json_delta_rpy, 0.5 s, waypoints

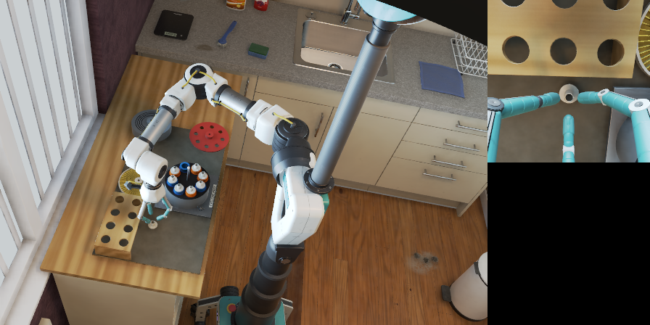R 446 -149 72, 0 0 -100, -62 -79 0, 28, tips 0 -20 199, 18 10 200, -17 10 199. Base. Camera 387 828 1610, -14 -62 -77, -99 5 14

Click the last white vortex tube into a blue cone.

{"arm": {"position": {"x": -0.3, "y": -0.8, "z": -39.5}, "rotation": {"roll": 0.1, "pitch": -0.2, "yaw": 0.0}, "grip": 0.15, "thumb": {"thumb_x": 0.0, "thumb_y": 0.1, "thumb_z": 0.0}, "index": {"index_x": 0.0, "index_y": -0.1, "index_z": 0.0}, "middle": {"middle_x": 0.3, "middle_y": -0.2, "middle_z": 0.0}}, "base": {"forward": -0.1, "left": 0.0, "turn_left": 0.0}}
